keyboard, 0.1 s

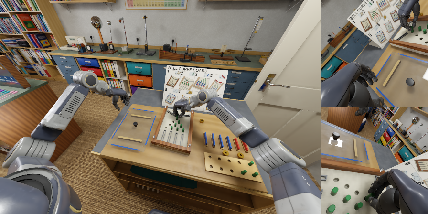R 110 492 494, -8 100 1, -69 -6 72, 1, tips 15 38 123, 24 57 126, 6 51 124, -10 43 56, -22 42 51. L -218 412 489, 0 100 0, -60 0 -80, 39, tips 15 -20 124, 21 -74 125, 4 -74 125, -12 -74 122, -28 -76 109. Base. Camera 563, 0 65 76, 100 0 0

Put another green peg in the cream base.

R> d1 f2 w1 x1
